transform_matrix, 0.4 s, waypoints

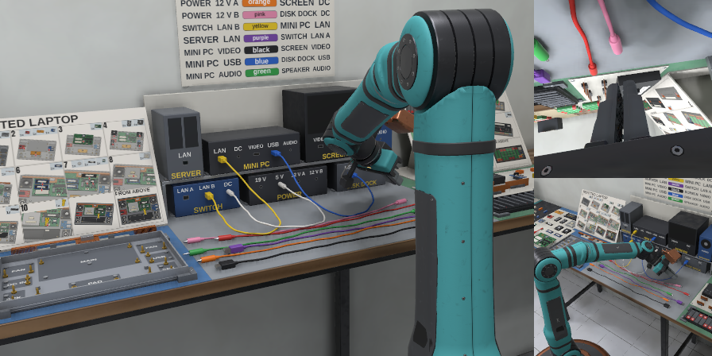R 632 -358 68, 15 -76 -63, 98 19 0, 4. Camera -426 499 415, 88 -42 -24, -44 -90 -4
matrix: -0.123 0.981 0.150 0.632 0.614 0.194 -0.765 -0.358 -0.779 -0.002 -0.626 0.068; gripper: 0.004

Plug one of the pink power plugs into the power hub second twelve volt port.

matrix: -0.115 0.983 0.141 0.632 0.616 0.182 -0.766 -0.357 -0.779 -0.002 -0.627 0.046; gripper: 0.020
